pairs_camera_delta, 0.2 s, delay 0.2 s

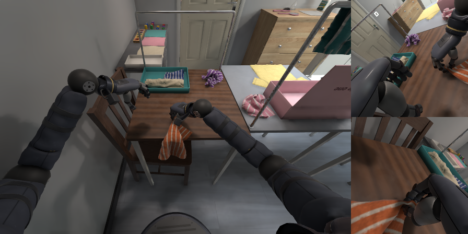R 0 14 705, -11 56 82, -64 -67 37, 0, tips 16 43 122, 21 57 125, 4 57 124, -13 59 121, -28 56 109. L -148 -67 577, 17 50 85, -65 70 -28, 59, tips 15 -10 124, 21 -84 125, 4 -84 125, -13 -84 121, -27 -87 109. Base. Head -4 48. Camera 1346, 0 -67 -74

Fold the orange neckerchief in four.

R: position x=+0 y=-20 z=+20 rotation rx=+0.5 ry=-0.7 rz=-0.7 thumb thumb_x=+1 thumb_y=+6 thumb_z=-2 index index_x=+0 index_y=-5 index_z=-2 middle middle_x=+0 middle_y=+0 middle_z=+0 ring ring_x=+0 ring_y=+0 ring_z=+0 little little_x=+0 little_y=+0 little_z=+0 | L: position x=+0 y=+0 z=+0 grip=+1 thumb thumb_x=+0 thumb_y=+0 thumb_z=+0 index index_x=+0 index_y=+0 index_z=+0 middle middle_x=+0 middle_y=+0 middle_z=+0 ring ring_x=+0 ring_y=+0 ring_z=+0 little little_x=+0 little_y=+0 little_z=+0 | base forward=+0 left=+0 turn_left=+0.0
